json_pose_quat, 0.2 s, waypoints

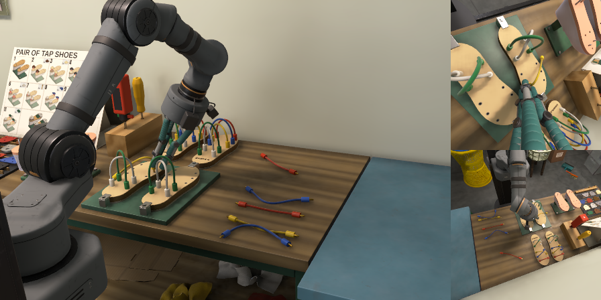R 569 83 59, -12 47 -87, -21 85 49, 14. Base. Camera -460 -629 598, 82 42 -39, 43 -90 -6
{"arm": {"position": [0.569, 0.083, 0.059], "rotation": [0.033, 0.117, -0.961, -0.250], "gripper": 0.014}, "base": [0.000, 0.000, 0.000]}

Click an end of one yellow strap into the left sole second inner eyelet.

{"arm": {"position": [0.569, 0.083, 0.053], "rotation": [0.032, 0.117, -0.961, -0.250], "gripper": 0.000}}
